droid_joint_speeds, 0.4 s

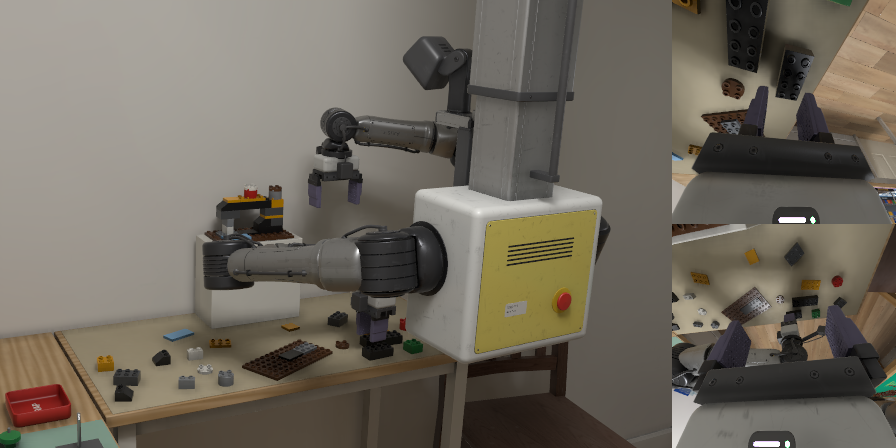R joints 109 8 -90 78 -72 96 -109, 528 37 311, 0 0 -100, 0 -100 0, 94. L joints 77 26 -93 129 75 -91 17, 334 46 57, 0 0 -100, -100 -6 0, 38. Torso joints 421. Base. Camera -1098 1057 734, 82 -52 -24, -52 -85 5

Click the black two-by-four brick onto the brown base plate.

[0.00, 0.00, 0.00, 0.00, 0.00, 0.00, 0.00, 0.00, -0.03, -0.11, -0.03, -0.05, -0.05, 0.00, 0.00, 0.53, 0.000, 0.000, 0.000, 0.000]
